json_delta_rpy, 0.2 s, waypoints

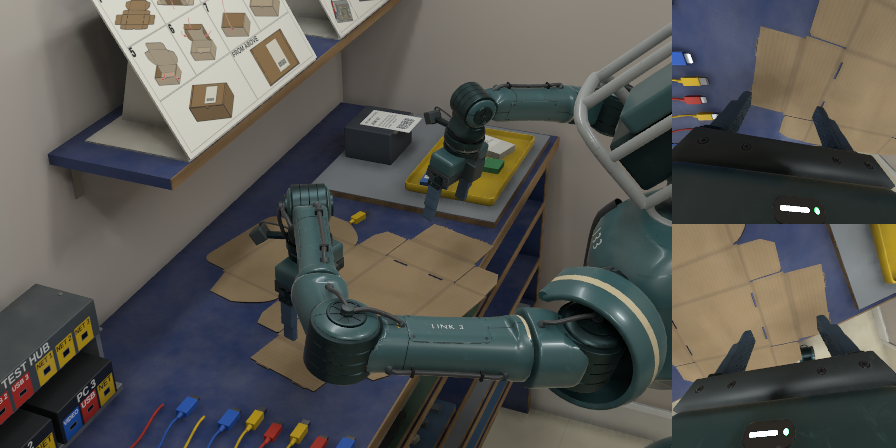R 499 -125 940, 23 2 -97, -4 -100 -3, 87. L 497 250 913, 7 -2 -100, 3 -100 2, 86. Base. Camera -375 1181 1851, 56 -64 -52, -77 -64 -4

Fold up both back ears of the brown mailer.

{"right": {"position": {"x": 59.6, "y": 2.7, "z": -33.5}, "rotation": {"roll": 1.0, "pitch": 0.2, "yaw": -1.0}, "grip": 0.66}, "left": {"position": {"x": 60.0, "y": -19.8, "z": -20.2}, "rotation": {"roll": -1.2, "pitch": -3.8, "yaw": 1.3}, "grip": 0.66}, "base": {"forward": -0.1, "left": -0.1, "turn_left": 0.0}}
